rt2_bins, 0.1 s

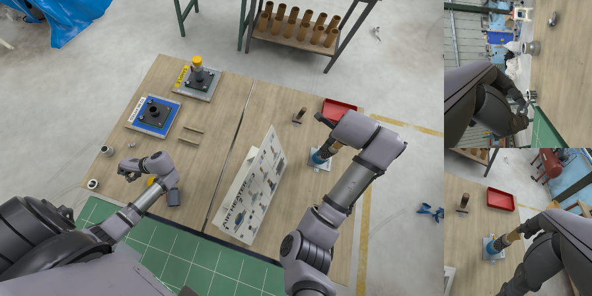R 621 -128 317, -13 -4 -99, 94 -33 -11, 96, tips 15 -12 123, 26 105 124, 5 106 125, -16 106 122, -40 102 103. L 132 464 112, -73 15 -66, -11 -99 -10, 6, tips 14 -29 124, 21 -56 125, 5 -45 63, -12 -43 56, -28 -40 51. Base. Camera 206 32 924, 30 21 -93, 57 -82 0

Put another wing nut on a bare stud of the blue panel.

0 128 128 128 128 128 128 0 128 128 128 128 128 128 128 128 128 128 128 128 128 128 128 128 128 128 128 128 128 255 128 128 128 128 128 128 128 128 128 128 128 128 128 128 128 127 130 127
